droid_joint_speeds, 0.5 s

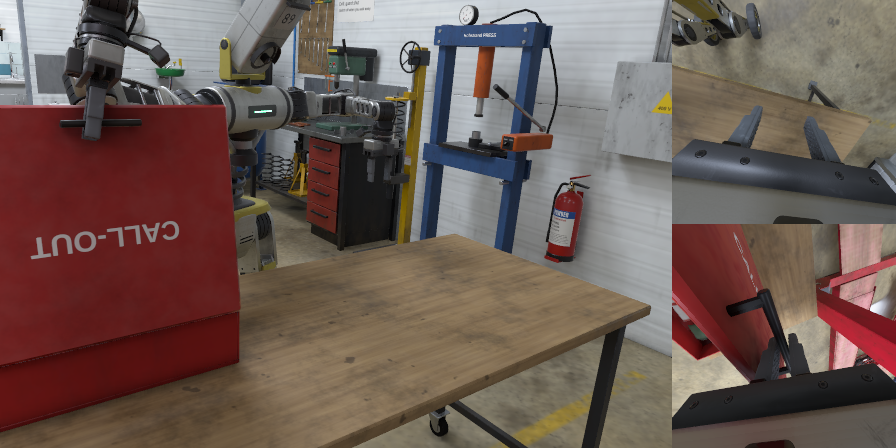R joints 151 78 -119 61 -111 108 -92, 343 -683 455, 14 -31 -94, 88 -40 26, 14. L joints 102 92 -101 130 90 -90 17, 299 361 225, 0 0 -100, 35 94 0, 59. Torso joints 480. Base. Camera 1083 -1188 573, -50 82 -28, 85 53 5

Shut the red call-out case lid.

[-0.23, -0.19, 0.02, -0.07, 0.21, -0.14, 0.05, 0.87, -0.01, -0.04, 0.00, -0.02, 0.00, 0.01, 0.01, 0.46, 0.000, 0.000, 0.000, -0.154]
